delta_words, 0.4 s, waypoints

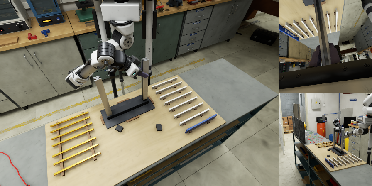R 15 444 510, 63 71 31, -44 0 90, 22. Base. Camera 695, -1 75 66, 100 2 0

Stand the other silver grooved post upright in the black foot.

R down 20 close 22 B500500500
